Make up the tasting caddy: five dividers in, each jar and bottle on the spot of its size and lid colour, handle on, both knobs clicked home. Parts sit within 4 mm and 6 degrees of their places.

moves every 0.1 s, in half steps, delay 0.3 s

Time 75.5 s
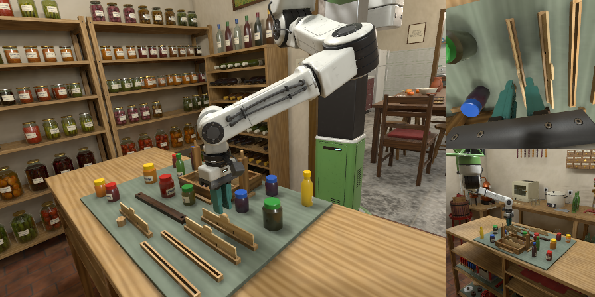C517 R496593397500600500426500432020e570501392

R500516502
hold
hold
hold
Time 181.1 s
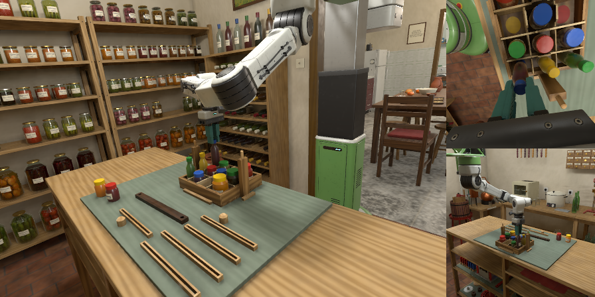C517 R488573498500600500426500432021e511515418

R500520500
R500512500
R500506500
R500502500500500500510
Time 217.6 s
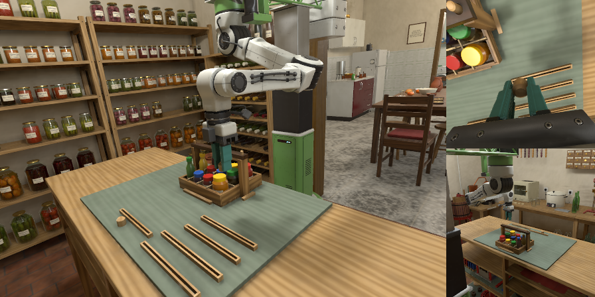C517 R499564419500600499556499417025e571507460

R525472549502538500500
R525478549500540500500
R527484551500540500500
R528492555502538500500
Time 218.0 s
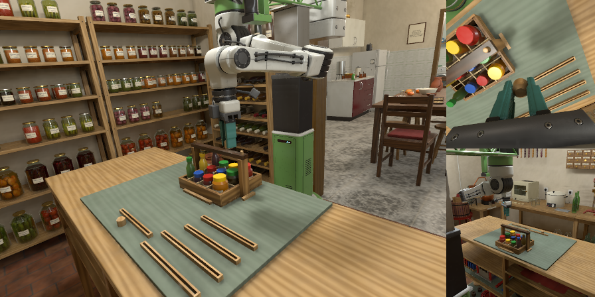C517 R505554430500600500530500405025e579502465

R529504557502534500500
R528516555500526500500
R517528537500516500500
R506534515e510510516
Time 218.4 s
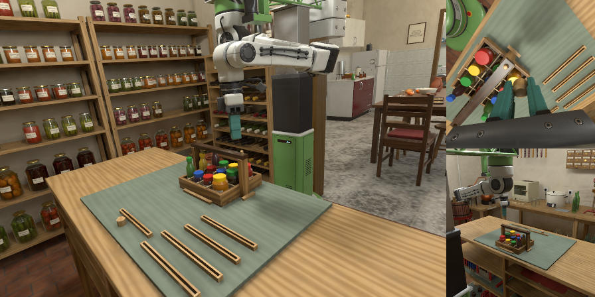C517 R511553441500600500503500400025e587500472

R501522504
hold
R500500500
hold
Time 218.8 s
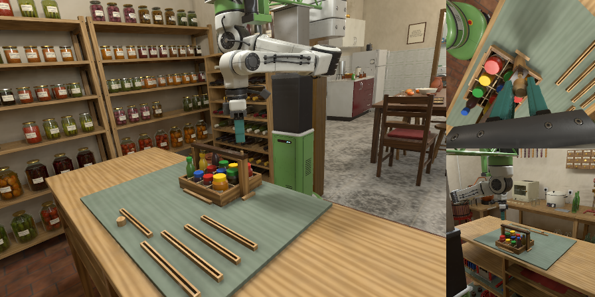C517 R513559446500600500495500400025e590502477

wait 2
R502508500500500502500
R502518500
R502524500
R500524500
R500522500
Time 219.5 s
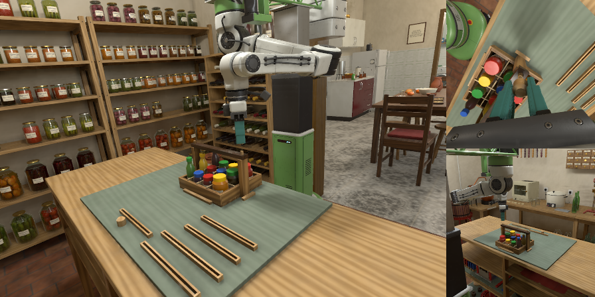C517 R513560446500600500496500400025e590503478

R500516500
R500514502
R500514502
R500514500
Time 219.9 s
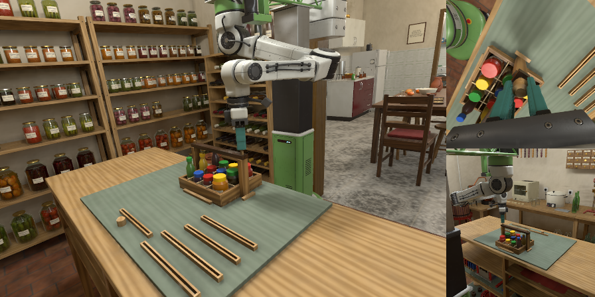C517 R513565446500600500495500400025e590506479

R500514500
R500514500
R500516500
R500520500
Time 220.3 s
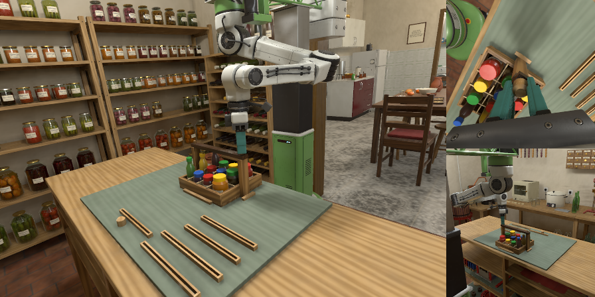C517 R513568446500600500495500400025e589507479

R500520498
hold
hold
R500510500
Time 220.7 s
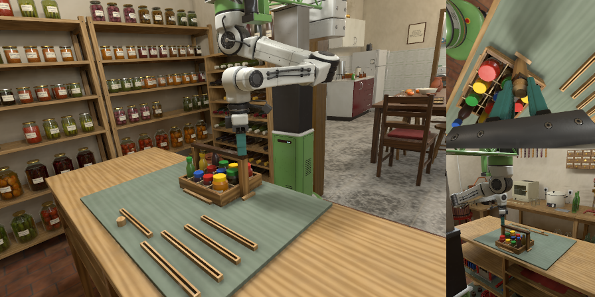C517 R513569446499600500496500400025e589508480

R500504500
R500500500
R500498498
R500496498
R500496498500500500510
R500498498500500500508
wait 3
R500500500
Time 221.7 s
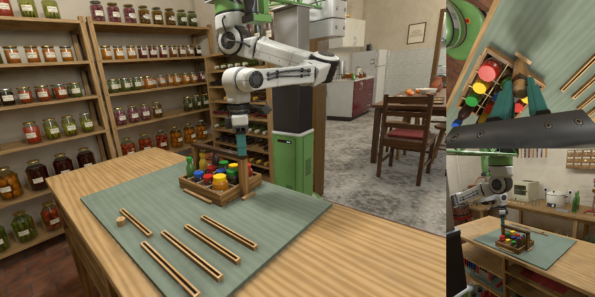C517 R513569446500600500496500400025e589508480

hold
hold
hold
R500480502
R498460500
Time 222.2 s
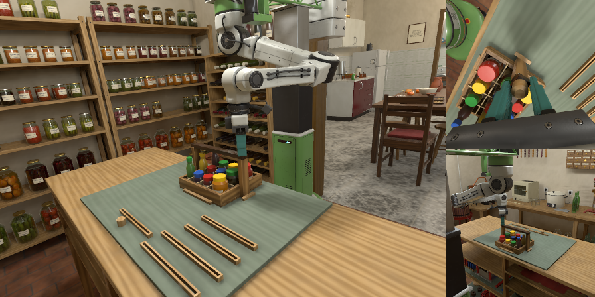C517 R513569446500600500496500400033e589508479

R491442498
R480436495500498500508
R451448485500494500500
R420468477500488500500
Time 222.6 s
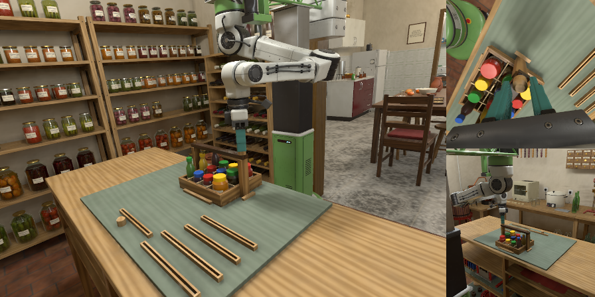C517 R513562446499600500496500400033e589504477

R400488471502482500500e415502416
R394498471500478500500e406504420
R393502469500474500500
R393504469500472500500
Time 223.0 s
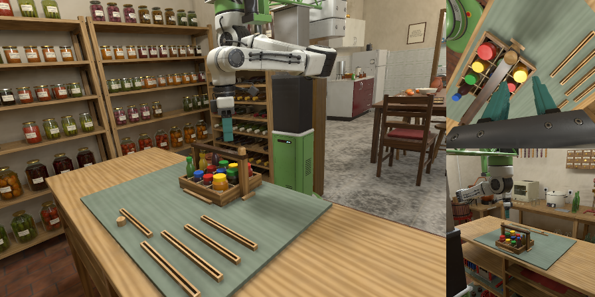C517 R498554442500600500504501400041e577502463

R393508469498470500500
R394512471498470500500
R394514471498468500500e398506464
R396518470500468500500e396504470
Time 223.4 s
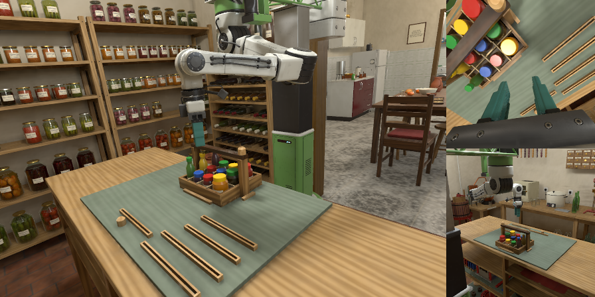C517 R475555435500600501524501403041e556505450

R395522468498470500500e398504478
R398528470499470502500e400506486
R400536469499472502500
R402542471498476500500
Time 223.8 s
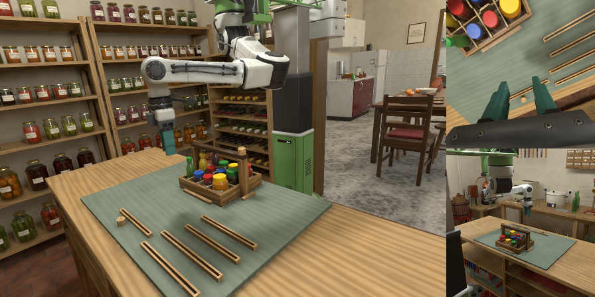C517 R453559429501600501545500411041e533506443

R406552472498478500500
R413562472499482502500
R426576475498486500500
R437584479498490500500
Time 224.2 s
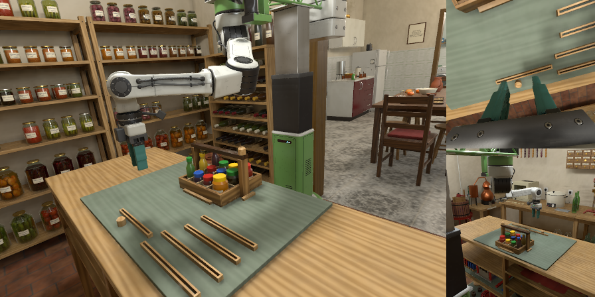C517 R431568423500600501561500421041e511508443

R455592484e433520527
R470590489499498502500
R488572493
R497548495
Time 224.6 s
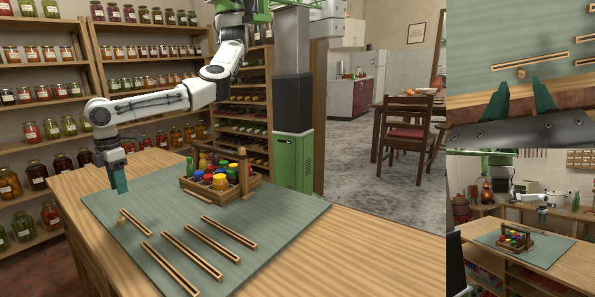C517 R418585419501600501567500426041e493512449

R501522496
hold
hold
hold
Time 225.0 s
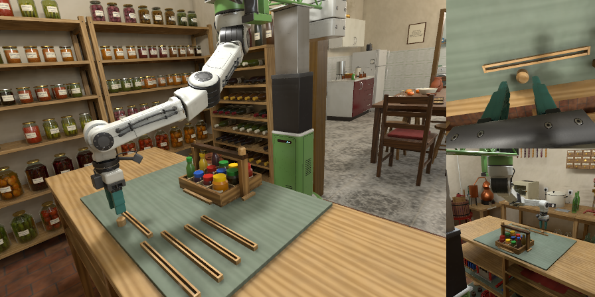C517 R416596418500600501568501426041e488516452

hold
R501510498
R503522495
R503536497
R504544499
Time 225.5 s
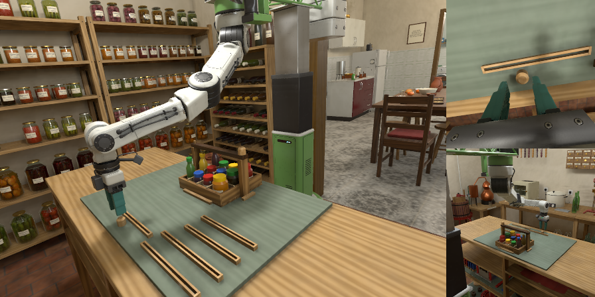C517 R416596418500600500568500426041e488516452

R502540501
R502526500498500500460
R500512500
R500504500
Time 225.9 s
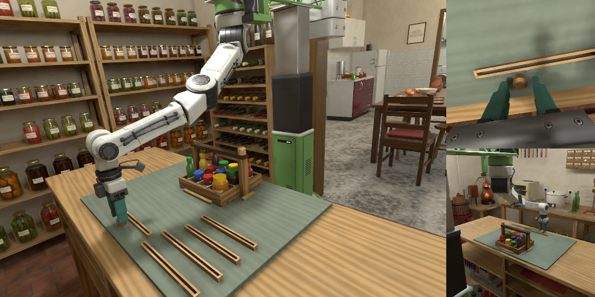C517 R417605417500600501568500426041e485519455

hold
hold
hold
hold
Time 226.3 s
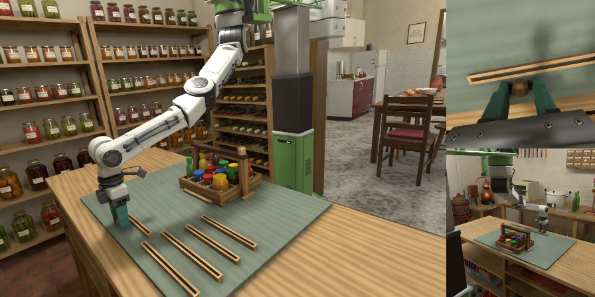C517 R417607417500600500568500426040e484519456

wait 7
R500496500
R500478500
R500456502
R504426507e536476470
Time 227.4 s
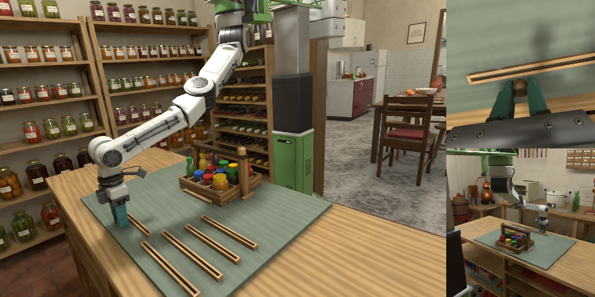C517 R417607417500600500568500426025e484519456

R509404512e547468464
R518394524502506500500e555468464
R526396537502512500500
R535402549501520498500
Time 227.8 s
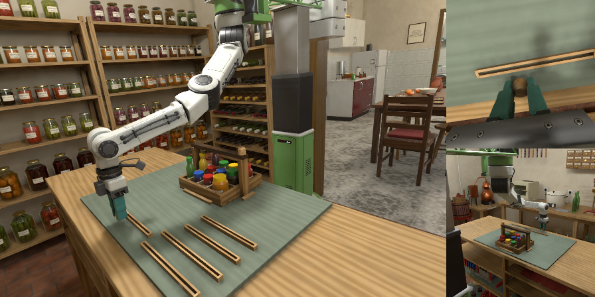C517 R417595418499600499568500426025e492515450

R542410560501528498500
R547420571502536500500e564478482
R552432578502544500500e562478484
R558444582502554500500
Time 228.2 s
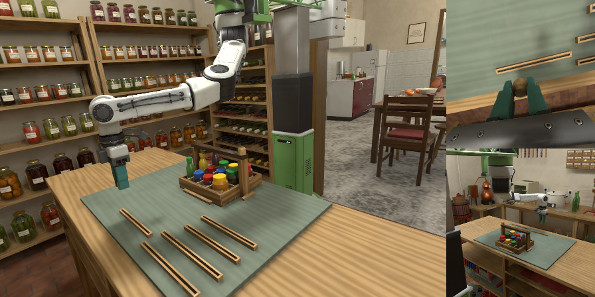C517 R423574426500600499559499419025e505510445

R561452588501560498500
R562460592501564498500
R562468592501568498500e549486496
R563476594502570500500e545484497
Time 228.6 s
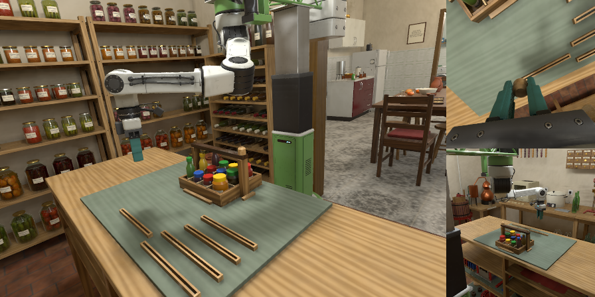C517 R434561443499600499529500404025e519506442

R563480596502570500500
R565484595502570500500
R565488595502566500500
R565492597501560498500
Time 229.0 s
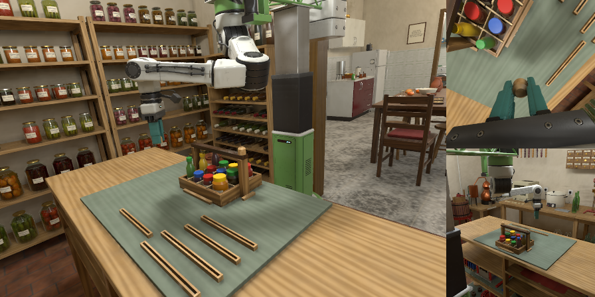C517 R447555462499600499480499402025e528504442

R565496595500554498500e513496501
R558506584500540500500e511502503
R548518570502526500500
R528528545502514500500
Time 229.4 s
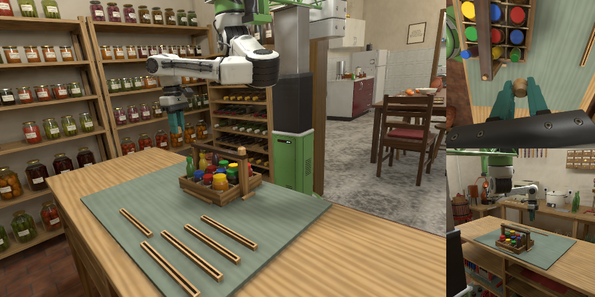C517 R461552482500600499439499421025e533503443

R511532518
R503522503
hold
hold
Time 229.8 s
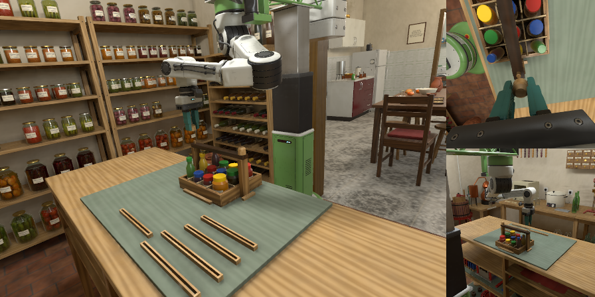C517 R469557494499600500426499432025e535507444

hold
R499510502
R499520502501500498500
R499524502
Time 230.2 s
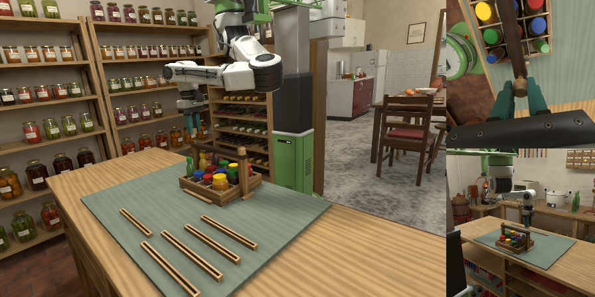C517 R470559494499600500426499432025e535507444

R500524500
R500520500
R500514500
R500514500
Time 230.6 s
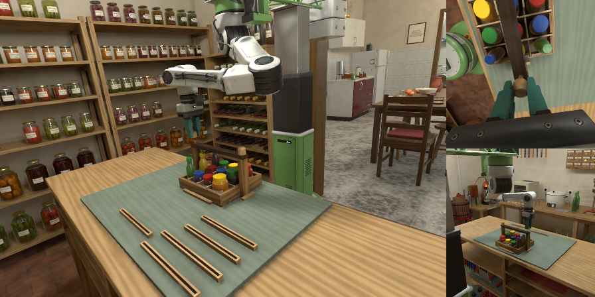C517 R469564494501600500426501432025e536509445

R500514500
R500514500
R500514500
R500514500
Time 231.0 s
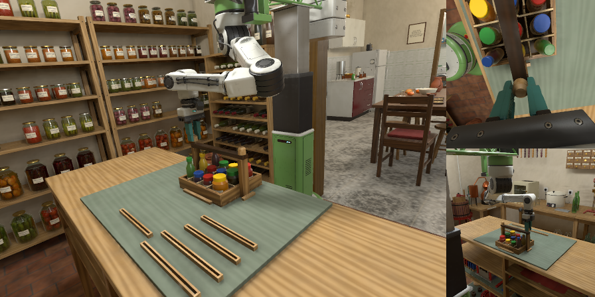C517 R469567494500600500427501432025e536511446

R500514500
R500516500
R500520500
hold
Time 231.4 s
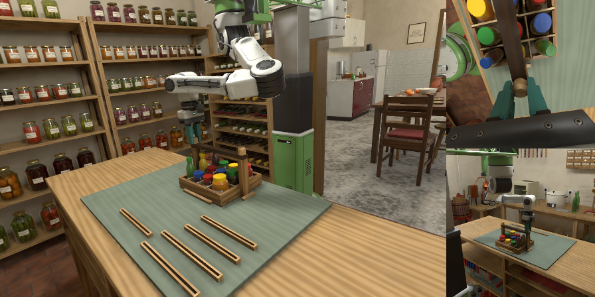C517 R469569494500600500427500432025e537511447

hold
R500508500
R500504500
R500500500
R500498500
R500496500
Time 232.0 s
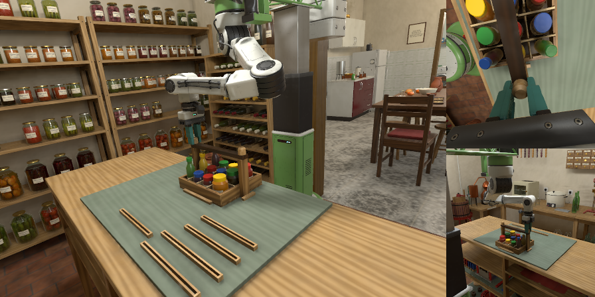C517 R469569494500600500427500432025e537512447

R500496500500500500510
R500498500500500500508
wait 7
R500500502
hold
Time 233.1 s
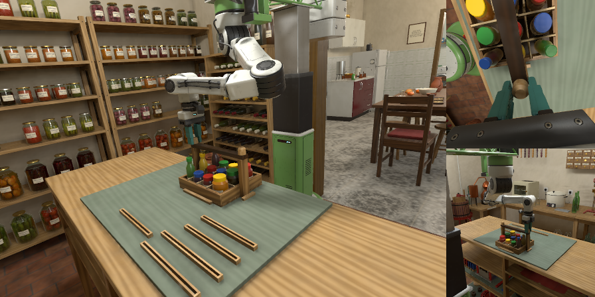C517 R469569494500600500427500432033e537512447

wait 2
R500482500
R500458500
R500428498e484460479
R502406493500500500540e478420468
R509398479500500500540e499406471
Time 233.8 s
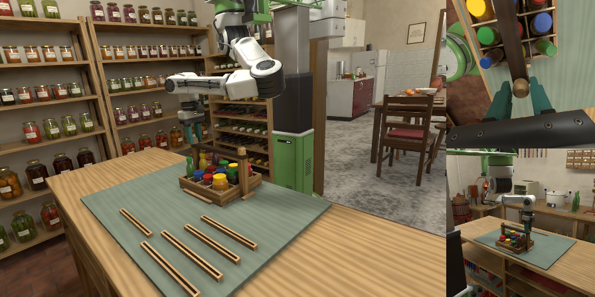C517 R469566494500600500427500432033e536510446

R517402461500500500540
R526420438500500500540
R534438419500500500540
R538456406500500500540e598476529
